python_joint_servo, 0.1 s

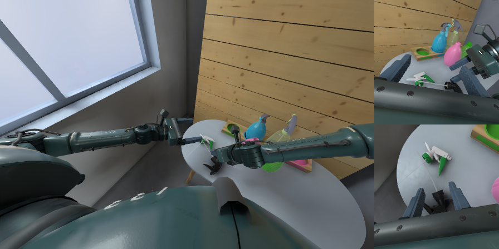R joints 93 27 -130 116 26 -42 -86, 440 -38 87, 48 37 -79, 55 -83 -6, 50. L joints 39 58 -71 114 -19 2 -105, 460 84 178, 53 -82 -20, -84 -55 1, 101. Torso joints 64. Base. Camera 107 21 582, 67 18 -72, 26 -97 0
right.servo_j([1.619, 0.479, -2.262, 2.021, 0.447, -0.732, -1.509])
right.gripper.move(0.050)
left.servo_j([0.684, 1.018, -1.233, 1.991, -0.324, 0.037, -1.831])
left.gripper.move(0.101)
torso.move(0.064)
base.move(0.000, 0.000, 0.000)

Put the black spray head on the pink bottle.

right.servo_j([1.563, 0.495, -2.254, 2.007, 0.363, -0.700, -1.614])
left.servo_j([0.689, 1.020, -1.237, 1.994, -0.323, 0.035, -1.829])
torso.move(0.062)
